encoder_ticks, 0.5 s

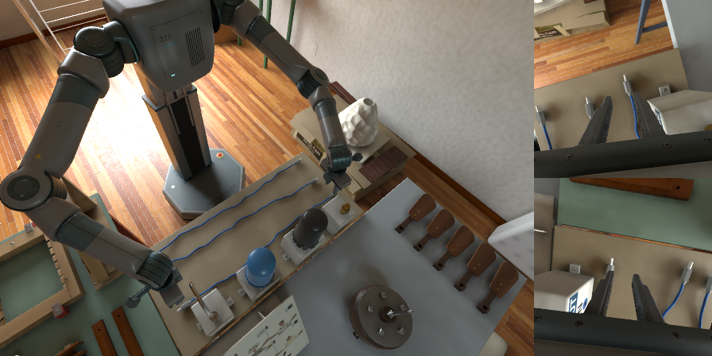R joints 70 55 -89 77 -105 70 120, 654 -503 72, 7 -10 -99, -99 8 -8, 34. L joints 65 18 -69 60 -129 93 114, 753 212 85, 5 23 -97, 97 -24 -1, 40. Torso joints 820. Base. Camera 901 -400 1017, -33 40 -85, 70 72 6
2840,2676,1032,2926,849,2844,3415,34,2784,2247,1258,2726,580,3112,3348,40,820,0,0,2048

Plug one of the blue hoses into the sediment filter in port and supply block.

2826,2666,1042,2901,871,2823,3413,34,2771,2234,1283,2648,591,3072,3374,40,820,0,0,2048
